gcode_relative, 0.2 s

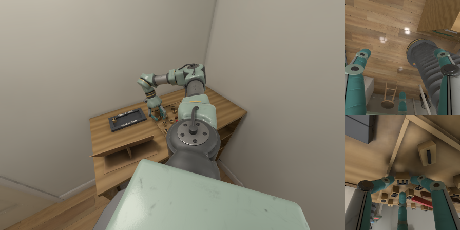R 272 -583 887, -34 12 -93, -73 -66 18, 41, tips 0 -29 147, 24 15 147, -24 14 146. L 423 160 1088, 0 0 -100, 0 -100 0, 142, tips 0 82 147, 71 -41 147, -71 -41 147. Base. Head -74 43. Camera 48 -82 1413, 20 -70 -68, -96 -27 0

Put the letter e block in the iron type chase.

T1 G91 G1 X0.0 Y0.0 Z0.0 A0.0 B0.0 C0.0 S32.1
T1 M100 (thumb) 0.0 5.1 0.0
T1 M100 (index) -4.7 -3.5 0.0
T1 M100 (middle) 3.8 -2.2 -0.1
